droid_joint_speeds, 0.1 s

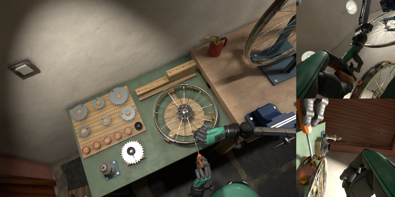R joints 54 48 -75 98 -12 9 14, 554 -23 148, 83 36 -42, -25 92 31, 0, tips 21 44 80, 18 48 124, 6 44 75, -10 40 66, -23 39 60. L joints 9 12 -40 59 6 79 -28, 443 17 56, 90 -36 23, 36 36 -86, 11, tips 14 -32 124, 23 -58 125, 6 -58 125, -10 -43 56, -22 -41 51. Torso joints 332. Base. Camera 387 207 1181, 39 -13 -91, -54 -83 -11

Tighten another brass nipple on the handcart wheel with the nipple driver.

[0.00, 0.00, 0.00, 0.00, 0.00, 0.00, 0.00, 1.00, 0.000, 0.000, 0.000, 0.000, 0.000, 0.000, 0.000, 0.000, 0.000, 0.000, 0.000, 0.000, 0.000, 0.000, 0.000, 0.01, -0.01, 0.00, -0.02, 0.00, 0.01, 0.00, 1.00, 0.000, 0.000, 0.000, 0.000, 0.000, 0.000, 0.000, 0.000, 0.000, 0.000, 0.000, 0.000, 0.000, 0.000, 0.000, 0.000, 0.000, 0.000, 0.00]
